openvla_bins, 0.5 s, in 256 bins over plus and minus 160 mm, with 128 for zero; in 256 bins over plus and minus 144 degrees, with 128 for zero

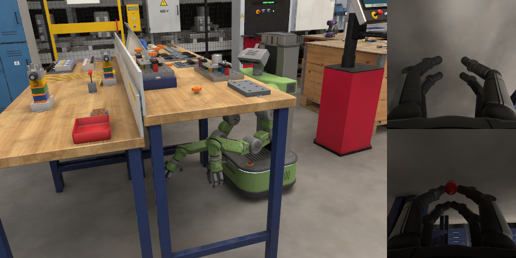R -222 357 2212, -54 80 26, 9 37 -93, 19, tips 18 -18 146, 18 17 146, -18 4 146, -18 -7 146. L 125 311 1744, 4 93 37, 36 33 -87, 36, tips 18 26 147, 18 -26 147, -18 -26 147, -18 26 147. Base. Camera 1225, -4 -93 -37

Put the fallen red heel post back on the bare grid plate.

134 118 127 128 128 126 8 128 130 127 128 126 127 128 126 126 128 130 126 128 128 128 128 128 128 73 128 128 128 128 128 128 128 128 128 128 128 128 128 128 128
